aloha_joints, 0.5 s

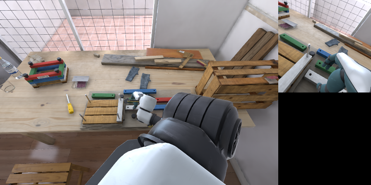R joints -28 23 113 -9 -51 71, 330 -359 99, 23 18 -96, 70 -71 4, 49, tips 15 15 124, 24 79 126, 6 78 126, -10 40 66, -21 39 60. Torso joints 450. Base. Head -51 54. Camera 36 -61 793, 38 -45 -81, -77 -64 0
[-0.486, 0.401, 1.977, -0.153, -0.883, 1.248, 0.51, 0.015, 0.015, 0.124, 0.024, 0.079, 0.126, 0.006, 0.078, 0.126, -0.010, 0.040, 0.066, -0.021, 0.039, 0.060, 0.450, 0.000, 0.000, 0.000, -0.882, 0.939]

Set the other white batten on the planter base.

[-0.469, 0.377, 1.915, -0.158, -0.873, 1.305, 0.51, 0.015, 0.015, 0.124, 0.024, 0.079, 0.126, 0.006, 0.079, 0.126, -0.010, 0.040, 0.066, -0.021, 0.039, 0.060, 0.450, 0.000, 0.000, 0.000, -0.882, 0.939]
